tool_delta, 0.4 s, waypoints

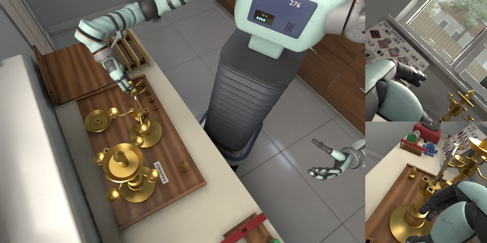R -181 622 506, 36 93 11, 30 0 -96, 34, tips 12 17 104, 18 63 105, 3 63 105. L 395 579 216, -92 -9 37, 37 9 93, 81, tips 13 10 103, 18 -89 104, 3 -89 105. Camera 829, 2 87 49, 100 -2 0

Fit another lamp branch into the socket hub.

R495415636509506482499t500500500i500500500m500500500 L500500500500500500500
